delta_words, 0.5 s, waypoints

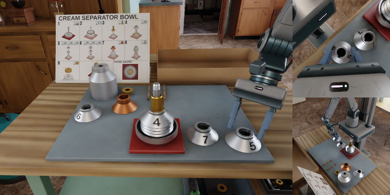R 243 341 419, -33 87 -38, -76 0 65, 63. Base. Camera 393, -1 50 87, 100 3 0

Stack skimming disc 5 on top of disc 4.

R left 1 up 6 tipaway 0 close 30 B500500500
